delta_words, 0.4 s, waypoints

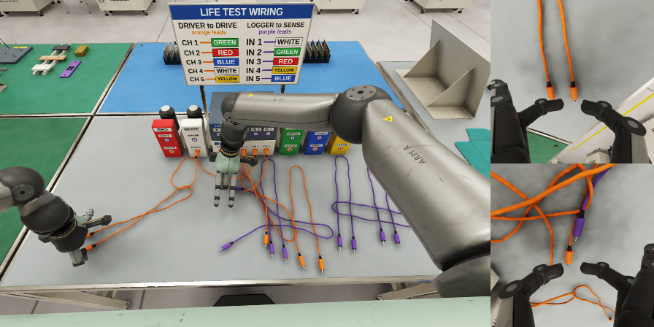R -76 662 416, -20 97 -12, 7 -11 -99, 23, tips 0 -21 129, 23 102 129, 0 19 131, -23 102 129. L -471 662 195, -23 97 0, 37 9 -92, 23, tips 0 22 129, 23 -99 132, 0 -20 130, -23 -102 129. Base. Head -2 53. Camera 698, 0 80 60, 100 0 0

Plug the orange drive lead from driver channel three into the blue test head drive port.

R right 2 ccw 1 open 1t500500500i500500500m500500500r500500500 L right 2 up 1 away 1 open 1t500500500i500495495m500500500r500500501 B500500500 E501499
